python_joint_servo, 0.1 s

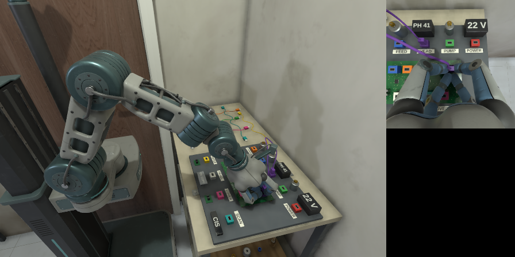R joints 90 -78 22 109 -6 18 127, 559 -235 45, 51 0 -86, -62 -70 -37, 11, tips 0 -19 155, 21 0 156, 0 11 153, -8 0 152. Torso joints 543. Base. Camera 295 -598 562, 14 82 -56, 98 -20 -5
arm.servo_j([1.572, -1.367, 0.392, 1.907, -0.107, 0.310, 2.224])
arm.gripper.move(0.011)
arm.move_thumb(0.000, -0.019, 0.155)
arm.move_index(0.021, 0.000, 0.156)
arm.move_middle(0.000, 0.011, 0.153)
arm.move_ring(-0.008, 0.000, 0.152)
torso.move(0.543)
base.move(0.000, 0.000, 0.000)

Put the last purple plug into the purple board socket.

arm.servo_j([1.569, -1.363, 0.397, 1.903, -0.106, 0.318, 2.226])
arm.gripper.move(0.014)
arm.move_thumb(0.000, -0.021, 0.155)
arm.move_index(0.023, 0.000, 0.156)
arm.move_middle(0.000, 0.013, 0.153)
arm.move_ring(-0.010, 0.000, 0.152)
